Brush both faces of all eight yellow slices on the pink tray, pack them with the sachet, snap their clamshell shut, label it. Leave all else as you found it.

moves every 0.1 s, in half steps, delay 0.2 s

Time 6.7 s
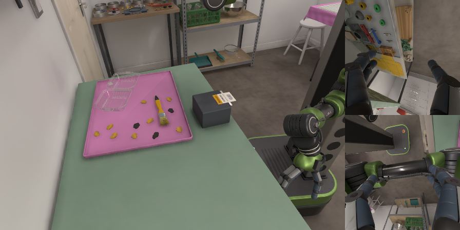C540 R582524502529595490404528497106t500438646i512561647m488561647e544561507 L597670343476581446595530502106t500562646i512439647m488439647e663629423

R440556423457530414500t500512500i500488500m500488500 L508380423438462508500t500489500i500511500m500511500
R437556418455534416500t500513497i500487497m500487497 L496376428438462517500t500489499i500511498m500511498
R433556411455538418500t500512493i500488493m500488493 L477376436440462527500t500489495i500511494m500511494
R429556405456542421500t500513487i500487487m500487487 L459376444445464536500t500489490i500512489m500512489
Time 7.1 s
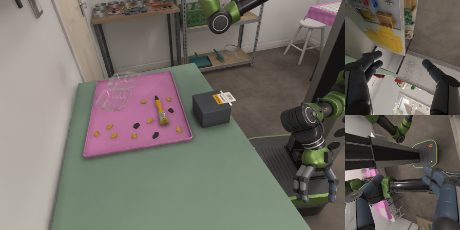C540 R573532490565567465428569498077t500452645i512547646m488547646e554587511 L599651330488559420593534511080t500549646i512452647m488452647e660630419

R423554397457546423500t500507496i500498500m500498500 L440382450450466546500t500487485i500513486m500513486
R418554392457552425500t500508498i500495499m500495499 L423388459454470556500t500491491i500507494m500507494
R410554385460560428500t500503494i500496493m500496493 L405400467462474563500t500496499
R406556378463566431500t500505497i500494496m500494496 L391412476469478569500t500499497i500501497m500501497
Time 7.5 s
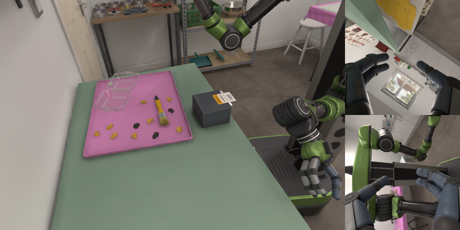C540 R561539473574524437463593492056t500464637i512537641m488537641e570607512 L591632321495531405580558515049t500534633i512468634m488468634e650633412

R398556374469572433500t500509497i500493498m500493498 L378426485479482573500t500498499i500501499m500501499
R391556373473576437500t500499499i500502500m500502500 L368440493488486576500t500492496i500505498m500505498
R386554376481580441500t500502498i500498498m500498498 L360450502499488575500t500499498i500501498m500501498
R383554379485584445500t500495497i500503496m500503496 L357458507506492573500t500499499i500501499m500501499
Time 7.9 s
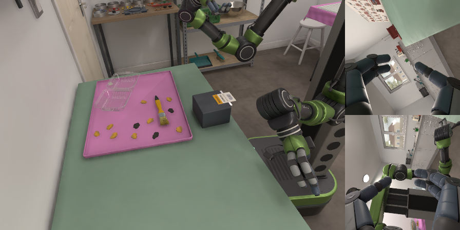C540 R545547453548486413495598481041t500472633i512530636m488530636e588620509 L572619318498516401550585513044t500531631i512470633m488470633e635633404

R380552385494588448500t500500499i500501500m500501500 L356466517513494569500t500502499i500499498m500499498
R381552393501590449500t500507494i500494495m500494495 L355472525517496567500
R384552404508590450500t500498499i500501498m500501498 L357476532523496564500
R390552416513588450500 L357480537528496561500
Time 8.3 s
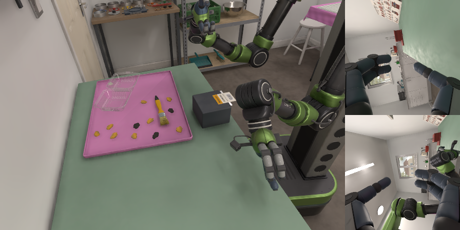C540 R524555434499474404514595474043t500471630i512530633m488530633e601626506 L549613319496519402514597518043t500530630i512471631m488471631e618630398

R407550433516578453500 L359482544534496558500
R426544448518566457500 L361486551538498554500
R446538461517550464500 L364488560542498549500
R459530471516540468500 L366490567544498546500
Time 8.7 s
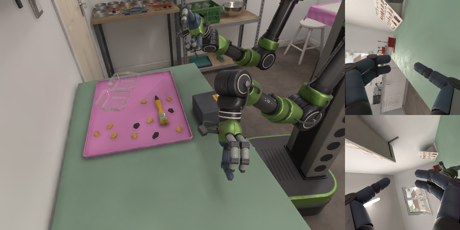C540 R507564422453488412527592473047t500467630i512532631m488532631e606627501 L526611325491532406481592533043t500530629i512470630m488470630e603625394

R469530474516536468500 L370490573548496542500
R473534476518534465500 L375492580550494538500
R475550471526536456500 L381494589554494533500
R479566467533536446500 L387496594558492529500
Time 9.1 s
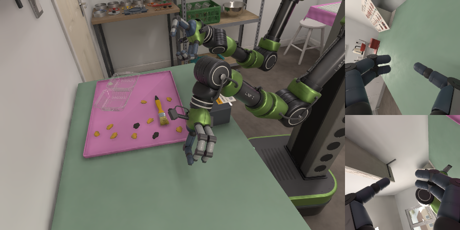C540 R500571417435505424537589474048t500467630i512532631m488532631e605626497 L505610336484551416460575553043t500530629i512470630m488470630e590617393

R488586462541536435500 L391498601562490524500
R501600463548534427500 L397502606566488520500
R518608468555528423500 L406506609570484513500
R533608476557520420500 L416512610572480507500
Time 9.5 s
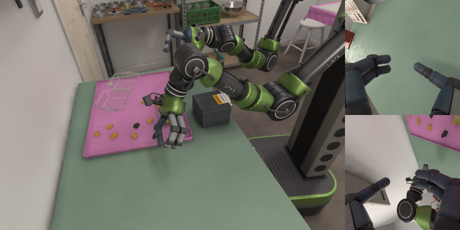C540 R496584412429541442560578481048t500467630i512532631m488532631e602622488 L486611351480573434447548570043t500530629i512470630m488470630e578608392

R545602487559512418500 L428520608574474503500
R551596498559508415500 L439528605573470497500
R554584512559504415500 L453538593570468489500
R555570523556500416500 L465544579566466484500
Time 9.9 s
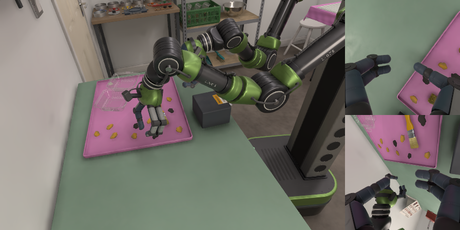C540 R502602409452581468587549495048t500467630i512532631m488532631e595614477 L474614369484592465436518575043t500530629i512470630m488470630e569599391

R549552532549498426500 L478548559554466482500
R540534534538498437500 L489546542543470483500
R527518527527498459500 L497532524528480487500
hold
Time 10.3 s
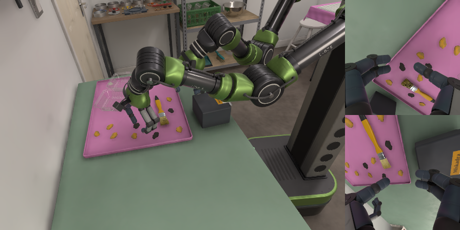C540 R510613413490599494599510504048t500467630i512532631m488532631e586605469 L469622380497600494424502565043t500530629i512470630m488470630e565592390

hold
hold
hold
hold
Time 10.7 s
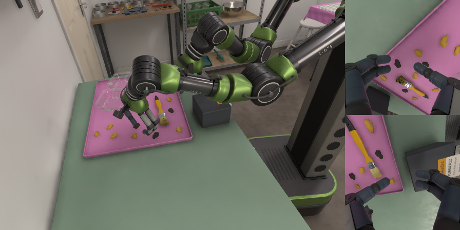C540 R512614416500600500600500505048t500467630i512532631m488532631e584602468 L469624382500600500421500561043t500530629i512470630m488470630e564591389

hold
hold
L504498504
R503496503 L504496504
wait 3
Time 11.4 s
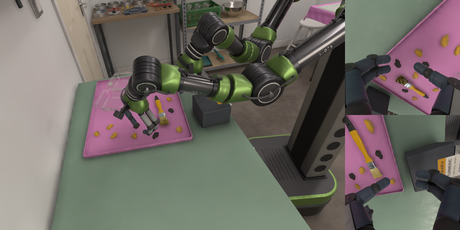C540 R512614415499600500600500505048t500467630i512532631m488532631e584602468 L469624382500600500421500561043t500530629i512470630m488470630e564592389

hold
B504495503
B511485508
R500500506499500499500 B519474514
B526465519
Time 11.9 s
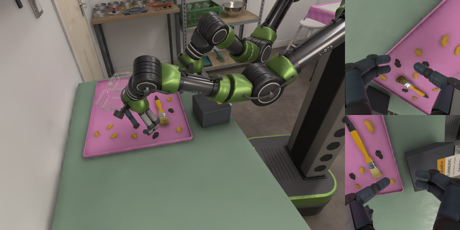C540 R512613415499600501600501505048t500467630i512532631m488532631e582602470 L469623381500600501421499561043t500530629i512470630m488470630e563592391

B532458523
B536453526
B538450528
B538449529
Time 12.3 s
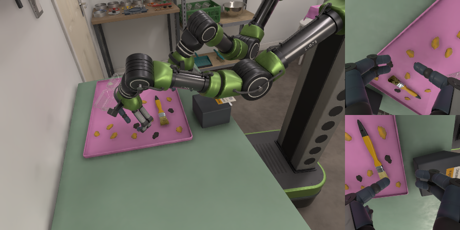C540 R502614423500600500599500511048t500467630i512532631m488532631e567602481 L460624386500600500417500556043t500530629i512470630m488470630e554591401

B537451528
B534455525
B529461521
R503498500 B523469517
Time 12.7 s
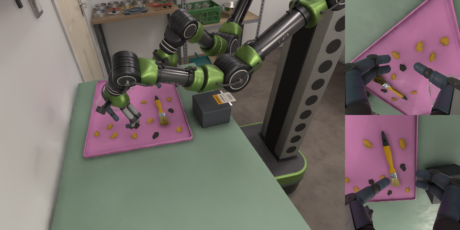C540 R488614430500600500598500520048t500467630i512532631m488532631e549602494 L450624390500600500413500549043t500530629i512470630m488470630e542592413

B516478513
B508489507
hold
hold
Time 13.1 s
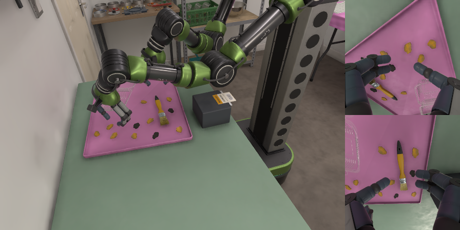C540 R480614434500600500597500524048t500467630i512532631m488532631e540602499 L444624392500600500411500545043t500530629i512470630m488470630e536592418

hold
hold
hold
hold
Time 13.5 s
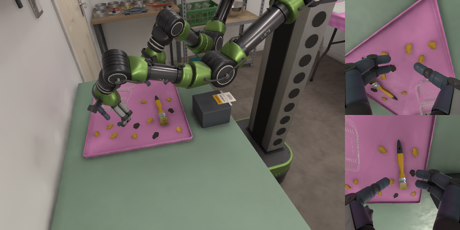C540 R481614433500600500597500524048t500467630i512532631m488532631e540602499 L445623391500600500411500545043t500530629i512470630m488470630e536592418

hold
hold
B501500500
B506500500
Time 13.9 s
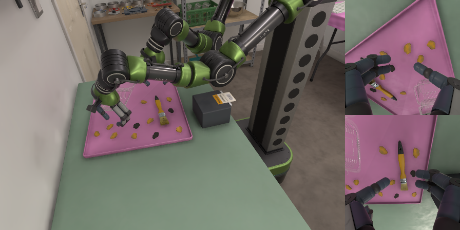C540 R480614433500600500597500524048t500467630i512532631m488532631e540602499 L444624392500600500411500545043t500530629i512470630m488470630e536592418

B512500500
L497500503 B513500500
hold
hold
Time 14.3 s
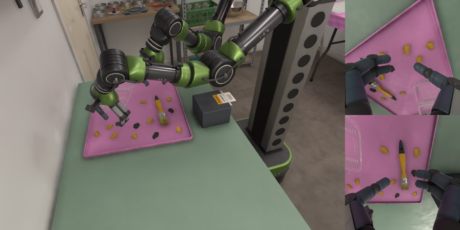C540 R477614433500600500597500524048t500467630i512532631m488532631e536602498 L441623391500600500411500545043t500530629i512470630m488470630e532591417

hold
hold
R500500503
hold
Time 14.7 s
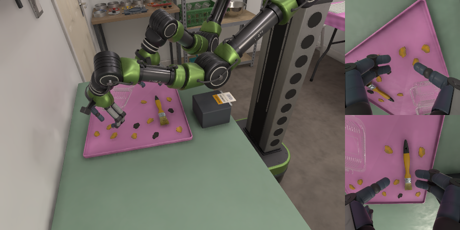C540 R476613432500600500597500524048t500467630i512532631m488532631e536602498 L440623391500600500411500545043t500530629i512470630m488470630e532592417

hold
hold
hold
hold
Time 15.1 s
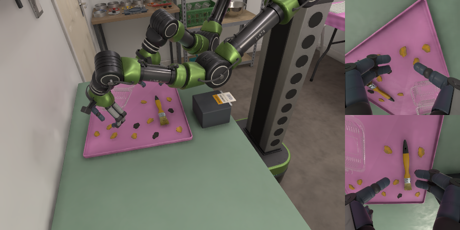C540 R476614432500600500597500524048t500467630i512532631m488532631e536602498 L440624391500600500411500545043t500530629i512470630m488470630e532592417

hold
hold
R502544504t500501500i500499500m500499500
R502586504
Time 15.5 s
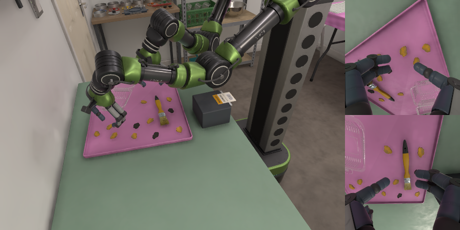C540 R476614432500600500597500524048t500467630i512532631m488532631e536602498 L440624391500600500411500545043t500530629i512470630m488470630e532592417

R503616506500502500500
R503612506
R503578506
R502542504
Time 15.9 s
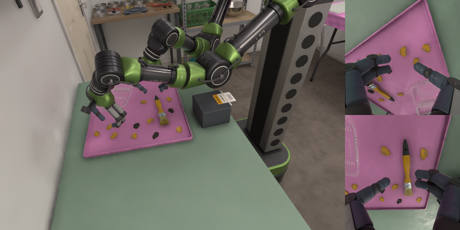C540 R476626433500600500597500524047t500468630i512531631m488531631e539607502 L440624391500600500411500545043t500530629i512470630m488470630e532592417

hold
hold
hold
hold
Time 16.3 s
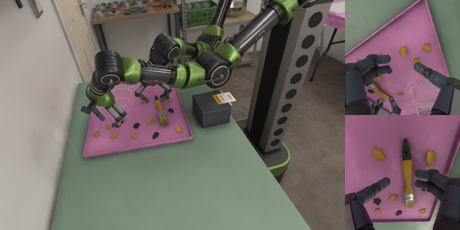C540 R476634433500600500597500523046t500468630i512531631m488531631e540609504 L440624391500600500411500545043t500530629i512470630m488470630e532592417

R502498510
R501498517
R499498518
hold
hold
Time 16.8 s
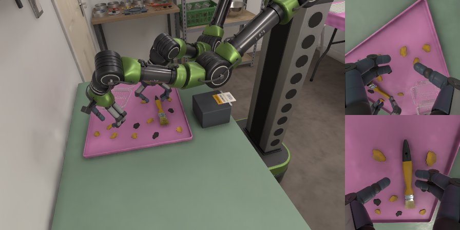C540 R476634434500600500597500523046t500468630i512531631m488531631e540610505 L440624391500600500411500545043t500530629i512470630m488470630e532592417

hold
hold
R503514503t500504500i500496500m500496500 L502520504500506500500
R502530504t500505500i500495500m500495500 L500542506500512500500i500501500m500501500
R502538504t500505500i500495500m500495500 L499562507500516500500
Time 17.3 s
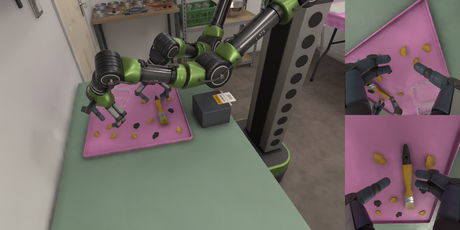C540 R476634435500600500597500523046t500468630i512531631m488531631e540610505 L440624391500600500411500545043t500530629i512470630m488470630e532592417

R500534503t500505500i500495500m500495500 L497566506500514500500
R500522503t500505500i500495500m500495500 L499550504500510500500
Rt500505500i500495500m500495500
Rt500505500i500495500m500495500
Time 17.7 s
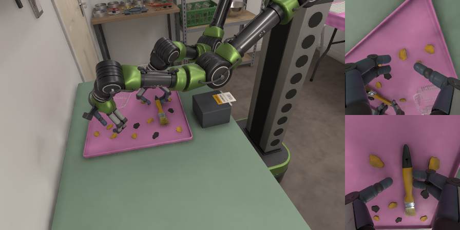C540 R476640435500600500597500523034t500474630i512525631m488525631e541611506 L440633391501600500414500551043t500530629i512471630m488471630e533592417

Rt500505500i500495500m500495500
Rt500505500i500495500m500495500
Rt500505500i500495500m500495500
Rt500503500i500495500m500499500
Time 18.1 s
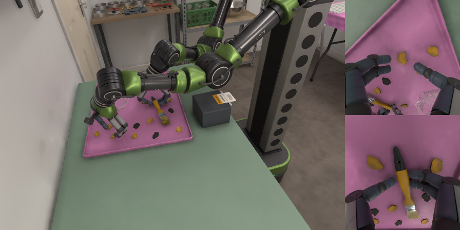C540 R476641435500600500597500523022t500480629i512519631m488519631e541612507 L440635391500600500415500553043t500530629i512471630m488471630e533593417

Rt500501500i500499500
Rt500505497i500496498m500496498
Rt500510494i500493496m500491496
Rt500514491i500490494m500489494
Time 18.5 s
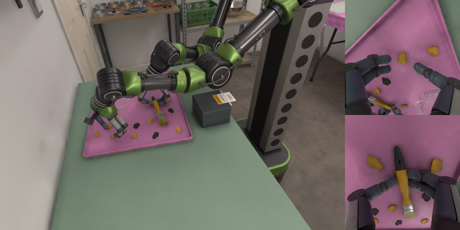C540 R476640435500600500597500523018t500482630i512517631m488518631e541612506 L439635391500600500415500553043t500530629i512471630m488471630e533593417

R501496501t500512492m500490495
R501486501t500512493i500489495m500490495
R501472501t500511494
R503446497494508495500
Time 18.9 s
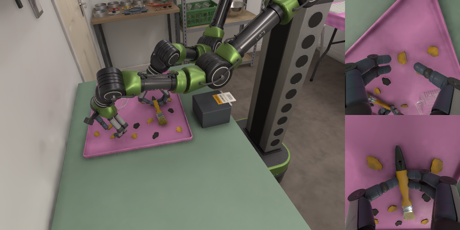C540 R476641435500600500597500523015t500484627i512516630m488517630e541611506 L439635391500600500415500553043t500530629i512471630m488471630e533593417

R504424493487518488500
R504420487479532478500
R505428483475542471500
R505440480470548467500
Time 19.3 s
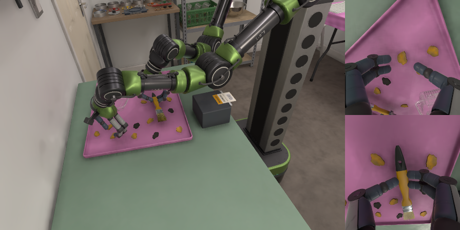C540 R476632434504600496598497518015t500484627i512516630m488517630e538608504 L439635391500600500415500553043t500530629i512471630m488471630e533593417

R506446479467550465500
R506450479466552463500
R508452480466552463500
R508452480466552463500
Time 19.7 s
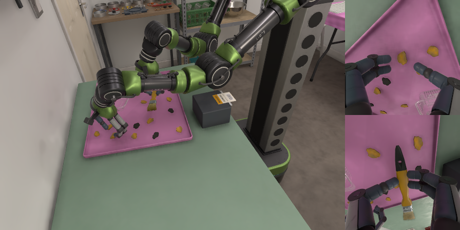C540 R477623430518596477598481494015t500484627i512516630m488517630e533604503 L439635391500600500415500553043t500530629i512471630m488471630e533593417

R509454478467552465500
R509456478467552465500
R509456478467552465500
R509456478466552463500
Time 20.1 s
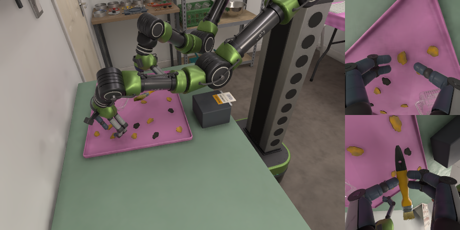C540 R479616426526585454587459473015t500484627i512516630m488517630e530603504 L439635391500600500415500553043t500530629i512471630m488471630e533593417

R510456480466552463500
R510456480466552463500
R512456478466550463500
R512456478466550463500t500510495i500489494m500489495
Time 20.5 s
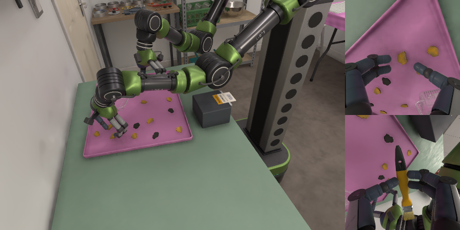C540 R480609422525569432567437460015t500484627i512516630m488517630e529604506 L439635391500600500415500553043t500530629i512471630m488471630e533593417

R512458478467548465500
R508468486478536474500
hold
R503490500494508495500
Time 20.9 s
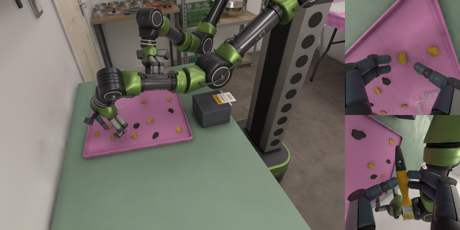C540 R481602417516552416541419458015t500484628i512516630m488516630e530607508 L439635391500600500415500553043t500530629i512471630m488471630e533593417

hold
hold
hold
L502512504499494501500t500496500i500504500m500504500
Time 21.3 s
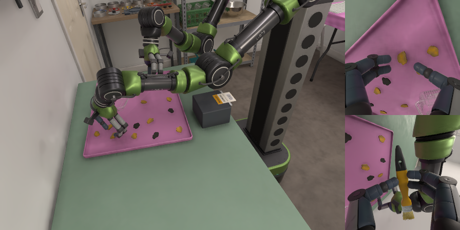C540 R482600416513548413535416459015t500484628i512516630m488516630e531607509 L439635391500600500415500553043t500530629i512471630m488471630e533593417

L502526504499490501500t500495500
L503534503499490501500t500495500i500505500m500505500
L501530501t500499500i500501500m500501500
L501520501t500495498i500504499m500504499
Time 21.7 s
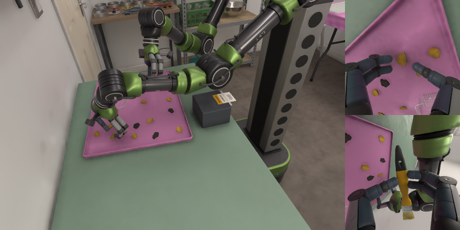C540 R482600416513548413535416459015t500484628i512516630m488516630e531607509 L439639392500600500413500550035t500526629i512475630m488475630e534594418

Lt500498499i500501500m500501500
L503504503t500494498i500504499m500504499
Lt500492497i500506498m500506498
hold
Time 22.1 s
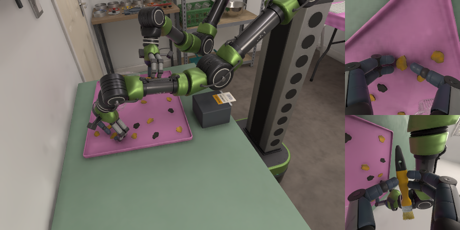C540 R482600417513548413535416459015t500484628i512516630m488516630e531607509 L439641391499600500413500549029t500523628i512477630m488477630e534595418

Lt500505503i500498501m500498501
Lt500501504i500501502m500501502
L501500501t500499504i500502503m500502503
L501506501t500498502i500504501
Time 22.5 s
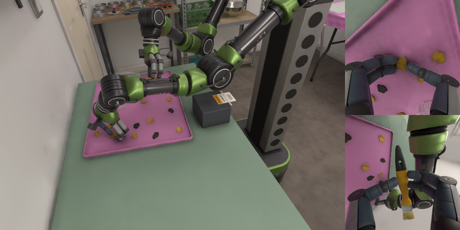C540 R482600416513548413535416459015t500484628i512516630m488516630e531607509 L439641391499600500413500548022t500519627i512480629m488480629e534595418

L503510503t500497501i500505500m500505500
L504510501t500496501i500505500m500505500
Li500505500m500505500
Lt500501501i500500499m500501500
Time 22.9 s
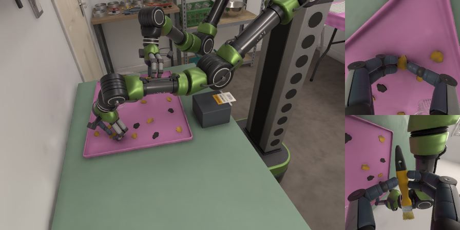C540 R482600417513548413535416459015t500484628i512516630m488516630e531607509 L439641392499600500413499549014t500515628i512485631m488484631e534595418

Lt500499499i500501498m500502498
L504508501i500502498
Rt500510496i500488493 L504496501t500497499m500503499
L504476501
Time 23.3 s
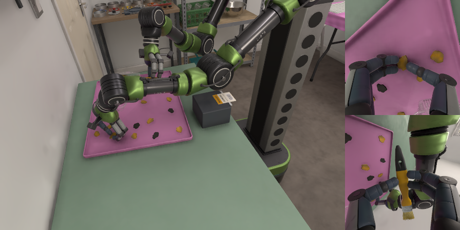C540 R482600417513548413535416459015t500484628i512516630m488516630e531607509 L439641392499600500413499549014t500515628i512485630m488485630e534595418

R501498501 L509444502500508508500t500498500
L513412501502516518500
L521392501504530534500t500496498i500503499m500503499
L525386499505540545500
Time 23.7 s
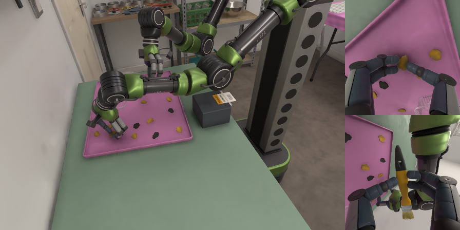C540 R482600416513548413535416459015t500483629i512516630m488516630e531607509 L440635391496600500414496551013t500516629i512486630m488486630e535596418

L530386497506548552500
L530388497508552556500
L531388496510554558500
L531388496508554559500
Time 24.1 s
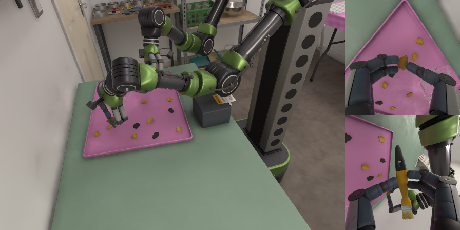C540 R482600416513548413535416459015t500483629i512516630m488516630e531607509 L443617391471595507432474569013t500515629i512486630m488486630e541601414

L531386496510554560500
L530392497510550558500
L521420498507536542500
Lt500495498i500503499m500504499
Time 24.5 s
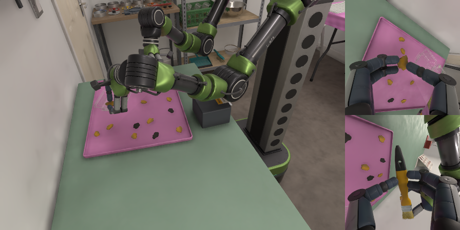C540 R482600416513548413535416459015t500483629i512516630m488516630e531607509 L447600391447581523466455582013t500515629i512486630m488486630e546602408

L506480503502510510500
hold
hold
hold
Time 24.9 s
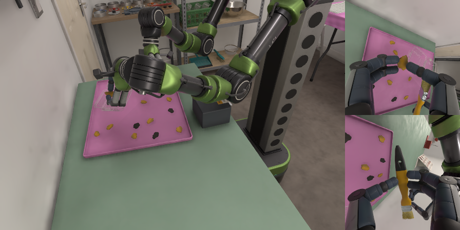C540 R482600416513548413535416459015t500483629i512516630m488516630e531607509 L448594390441575529479450584013t500515629i512486630m488486631e546601406

R519500477501496499500
R536502452503490497500 Lt500494497i500504498m500504498
R549504431503486497500
R552504428504484498500 L501498501
R539502449
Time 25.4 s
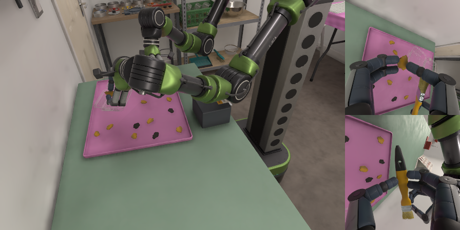C540 R485601412516549414535416459015t500483629i512516630m488516630e531605505 L448594391441575529479450584013t500515629i512486630m488486630e547601406

R523500472
R511498491
hold
hold
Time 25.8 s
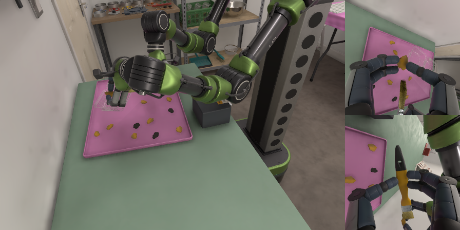C540 R490601404521550416537416460015t500483629i512516630m488516630e532603502 L448594390441575530479450584013t500515629i512486630m488486630e546601406

hold
R481494494
R463492487499500499500
R454492488
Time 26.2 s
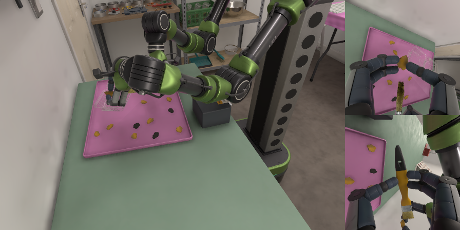C540 R490601403521550416537416460015t500483629i512516630m488516630e532602501 L448594390441575530479450584013t500515629i512486630m488486630e546601406

R461498492
R470496494
R479492494
R478486491
